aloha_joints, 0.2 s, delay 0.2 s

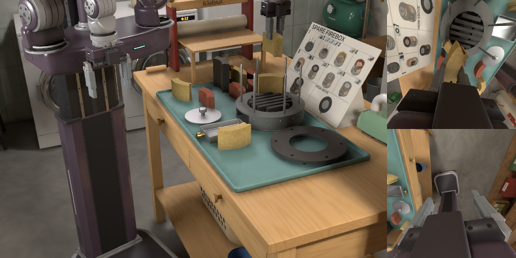R joints -13 5 26 124 0 26 13, 327 -124 304, 0 0 -100, 0 -100 0, 94. L joints 67 34 13 92 -1 42 -79, 229 585 288, -2 -1 -100, -23 -97 1, 31. Torso joints 916. Base. Camera 1483 -661 792, -74 51 -45, 59 81 -4
[1.163, 0.588, 0.235, 1.604, -0.016, 0.729, -1.387, 0.33, -0.230, 0.088, 0.449, 2.158, 0.000, 0.446, 0.231, 1.00, 0.916, 0.000, 0.000, 0.000]

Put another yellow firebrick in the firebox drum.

[1.036, 0.762, 0.156, 1.362, -0.006, 0.869, -1.269, 0.00, -0.229, 0.088, 0.450, 2.159, 0.000, 0.446, 0.229, 1.00, 0.917, 0.000, 0.000, 0.000]
